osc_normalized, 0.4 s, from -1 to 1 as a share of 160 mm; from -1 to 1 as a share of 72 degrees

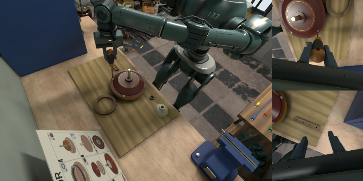R 447 -333 193, 28 20 -94, 57 -82 0, 54. L 533 -102 212, -1 -1 -100, 94 -34 -1, 30. Base. Camera 750 355 667, -38 -43 -82, -82 57 8

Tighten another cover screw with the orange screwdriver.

[0.000, 0.000, 0.000, 0.000, 0.000, 0.000, 0.02, 0.002, 0.000, -0.029, 0.000, 0.000, -0.010, 0.66, 0.000, 0.000, 0.000]
